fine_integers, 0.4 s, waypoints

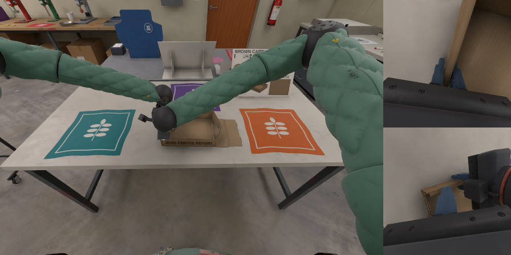R 626 136 81, 54 23 -81, 84 -2 55, 0. L 696 143 22, 0 8 -100, -2 -100 -8, 13. Base. Head 0 45. Camera 146 2 588, 70 0 -71, 0 -100 0
62561,13619,8135,19144,20161,8237,0,69646,14278,2158,-30566,266,-19,1267,0,0,0,-12,7838

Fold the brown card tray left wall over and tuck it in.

62497,13690,8858,19148,20183,8205,0,69672,14266,2177,-30376,263,-2,876,2,-6,-1,-16,7818
